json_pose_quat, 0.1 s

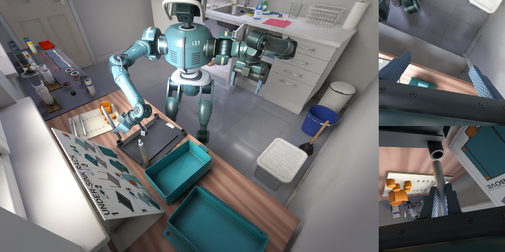R 584 -251 116, 5 -75 -66, 100 -1 8, 16. L 359 330 284, -1 0 -100, 43 90 0, 110. Base. Camera 1102 201 742, -69 -12 -71, -18 98 0
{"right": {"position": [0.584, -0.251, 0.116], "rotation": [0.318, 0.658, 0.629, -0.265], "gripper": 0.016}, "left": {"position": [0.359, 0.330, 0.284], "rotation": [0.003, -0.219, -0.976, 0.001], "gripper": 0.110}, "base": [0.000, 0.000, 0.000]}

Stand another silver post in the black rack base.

{"right": {"position": [0.589, -0.244, 0.114], "rotation": [0.354, 0.611, 0.637, -0.309], "gripper": 0.000}, "left": {"position": [0.359, 0.330, 0.283]}, "base": [0.000, 0.000, 0.001]}
